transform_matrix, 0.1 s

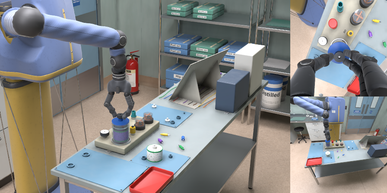R 665 -217 147, 0 0 -100, 91 41 0, 26, tips 0 -25 176, 15 23 179, -15 23 178. Base. Camera 1766 -1876 1052, -46 80 -38, 87 50 0
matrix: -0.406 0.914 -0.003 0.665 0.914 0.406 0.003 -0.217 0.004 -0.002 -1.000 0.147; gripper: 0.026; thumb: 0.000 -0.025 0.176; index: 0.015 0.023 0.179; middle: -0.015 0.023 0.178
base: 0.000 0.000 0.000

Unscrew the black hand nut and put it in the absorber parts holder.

matrix: -0.573 0.819 -0.005 0.666 0.819 0.573 0.003 -0.218 0.006 -0.002 -1.000 0.146; gripper: 0.007; thumb: 0.000 -0.004 0.167; index: 0.015 0.005 0.172; middle: -0.015 0.005 0.171
